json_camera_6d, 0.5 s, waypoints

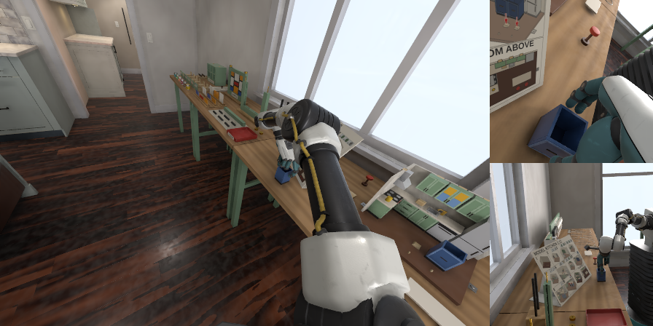R 180 26 722, -12 79 60, 51 57 -64, 64, tips 15 7 124, 24 86 125, 7 87 125, -10 40 66, -22 38 59. Base. Head -45 30. Camera 503, 13 -79 -61
{"arm": {"position": [0.180, 0.026, 0.722], "rotation": [0.854, -0.228, 0.469, 0.507, 0.573, -0.645], "gripper": 0.064, "thumb": [0.015, 0.007, 0.124], "index": [0.024, 0.086, 0.125], "middle": [0.007, 0.087, 0.125], "ring": [-0.010, 0.040, 0.066], "little": [-0.022, 0.038, 0.059]}, "base": [0.000, 0.000, 0.000], "head": [-0.787, 0.523]}

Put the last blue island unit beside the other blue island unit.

{"arm": {"position": [0.179, 0.030, 0.725], "rotation": [0.853, -0.228, 0.469, 0.507, 0.574, -0.643], "gripper": 0.053, "thumb": [0.015, 0.013, 0.124], "index": [0.024, 0.080, 0.125], "middle": [0.007, 0.082, 0.125], "ring": [-0.010, 0.040, 0.066], "little": [-0.021, 0.039, 0.059]}, "base": [0.000, 0.000, 0.001], "head": [-0.772, 0.526]}
